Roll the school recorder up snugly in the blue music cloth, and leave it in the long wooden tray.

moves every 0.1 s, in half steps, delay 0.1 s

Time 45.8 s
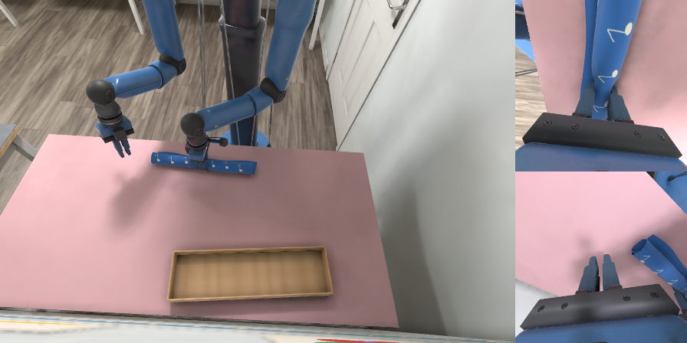C559 R388688375497596473574521564012e424655459 L454707377500600500488500401026e518654425

L509468484491496501500
L515454469491496501500
L525448454491496501500
L534454434489496500500
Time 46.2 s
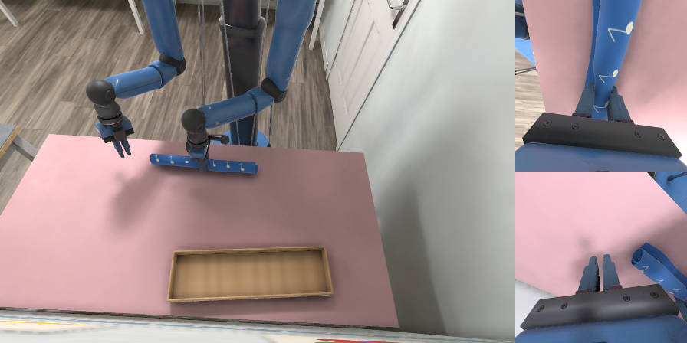C559 R388688375497596473574520564012e424655459 L456701373500600495491495401026e519654425

L542466418489496500500
L545478411489496500500
L546486409489496500500
L548490409490496498500
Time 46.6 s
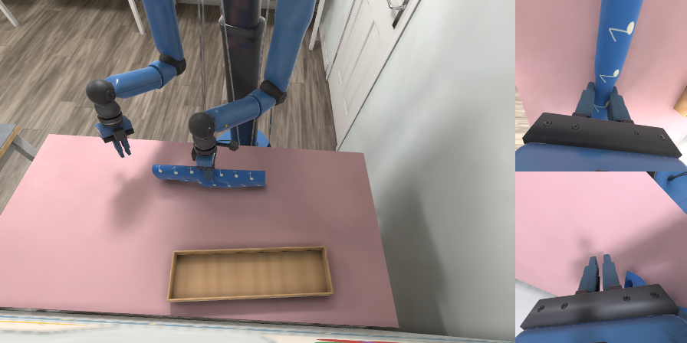C559 R388688374497596473574521564012e424655459 L465694356499599488494488401026e518654421

L549490408489496500500
L547490407489498500500
L546488409489498500500
L548490409489496500500
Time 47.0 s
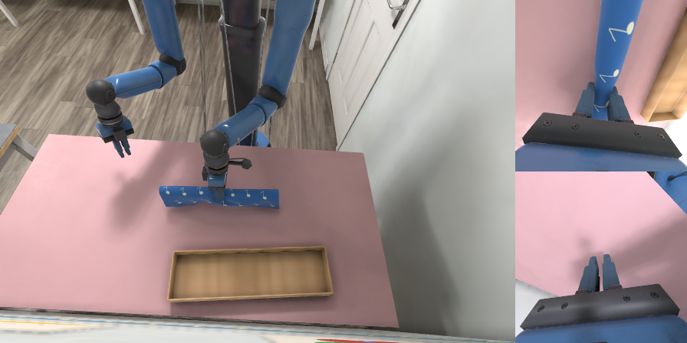C559 R388688375497596473574521564012e424655459 L477691333500598480496480402026e517652411

L549492408487496499500
L547494407487496499500
L546496409489496500500
L546500409489496500500
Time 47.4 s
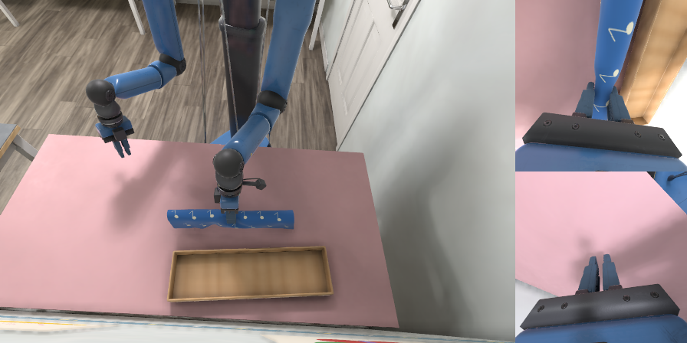C559 R388688374497596473574521564012e424655459 L488690312500596472499472404026e517648400

L546506409489496500500
L542508420489496500500
L534506434488496502500
L524504452488496502500
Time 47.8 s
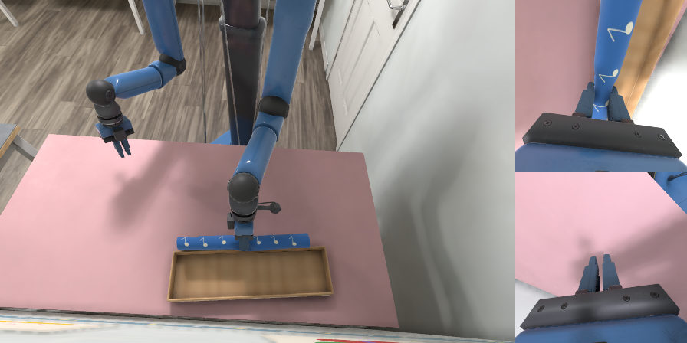C559 R388688374497596473574521564012e424655459 L497691295501594466502466406026e517645392

L516504467489496500500
L507502483
hold
L498498499
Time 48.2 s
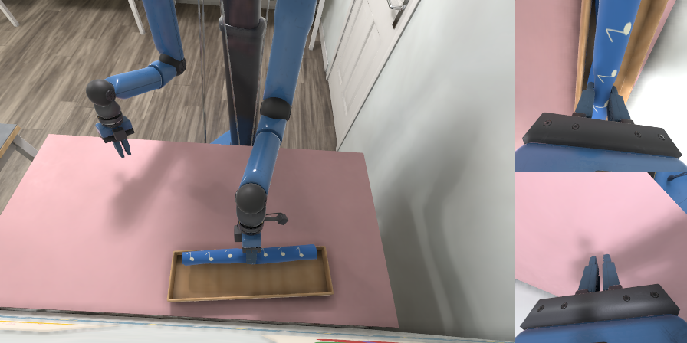C559 R388688374497596473574521564012e424655459 L501693287502591460504460409026e518643389

hold
hold
hold
hold
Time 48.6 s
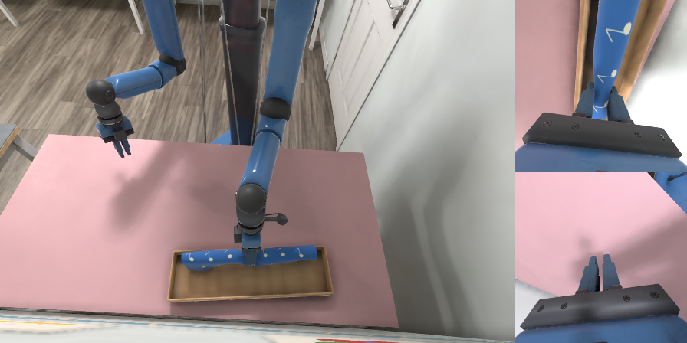C559 R388688374497596473574520564012e424655459 L500693287502591460504460409026e518643388

hold
hold
hold
hold
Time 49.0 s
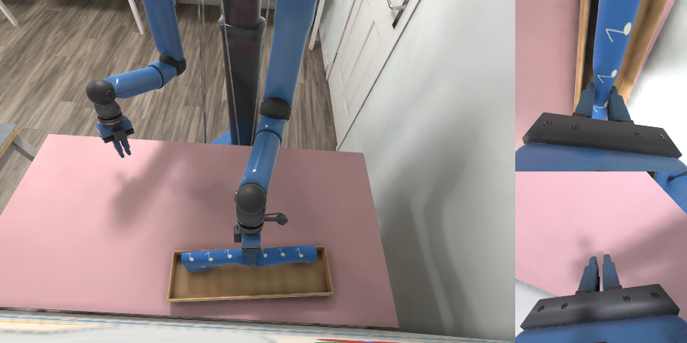C559 R388688374497596473574521564012e424655459 L500693287502591460504460409026e518643388

hold
hold
hold
hold
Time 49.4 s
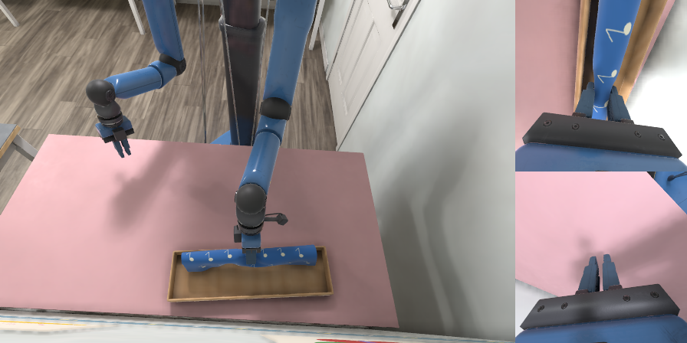C559 R388688374497596473574521564012e424655459 L500693287502591460504460409026e518643388

hold
hold
hold
hold
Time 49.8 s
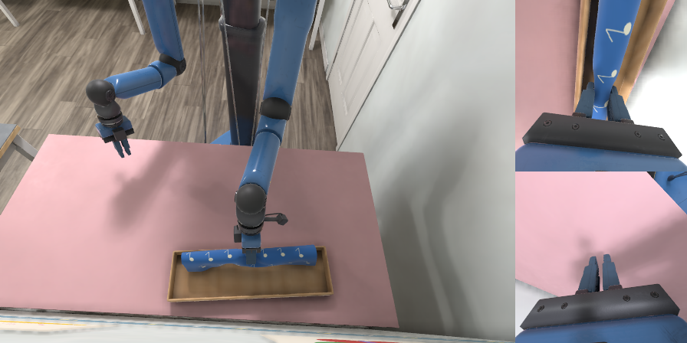C559 R388688374497596473574520564012e424655459 L500693287502591460504460409026e518643388

hold
hold
hold
L500518496
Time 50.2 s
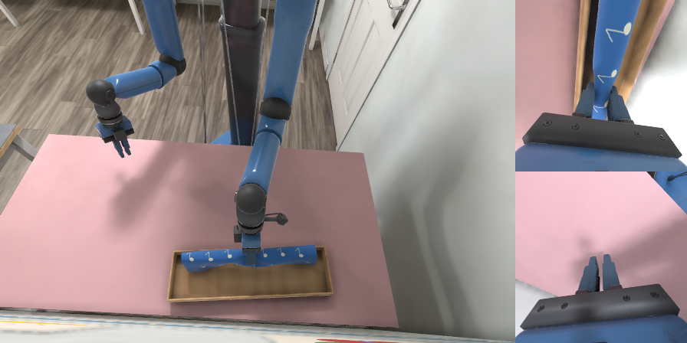C559 R388688374497596473574521564012e424655459 L500693287502591460504460409026e518643388

L498536488497500501500
L498538478
L500532470
L503528467
